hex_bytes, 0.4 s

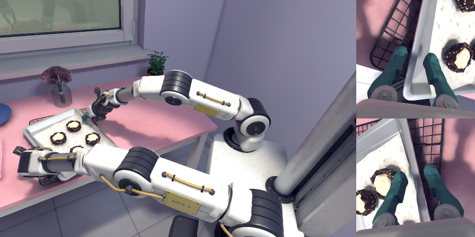R -297 689 750, -60 76 25, 66 29 69, 25. L -342 691 477, -15 83 54, 64 -33 69, 25. Camera 744, 9 65 76, 99 -14 0

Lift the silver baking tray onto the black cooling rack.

84487444B7FD7F87FD1907758F44A78037FC80B1D5
